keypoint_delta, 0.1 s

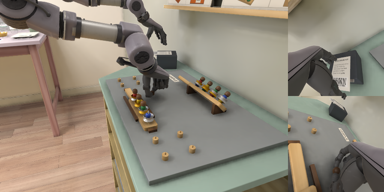R 26 329 666, 0 100 0, 53 0 85, 4, tips 15 31 108, 22 58 110, 5 44 69, -11 40 61, -27 37 55. L 56 221 1071, 0 100 0, -90 0 -44, 96, tips 15 12 123, 26 -105 124, 5 -106 125, -16 -106 122, -40 -102 103. Base. Camera 351, -1 45 90, 100 2 0

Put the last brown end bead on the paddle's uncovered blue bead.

R499476489503500503499500495t501503499i500497499m500500497r500501498l500501498 L500500500 B500500500
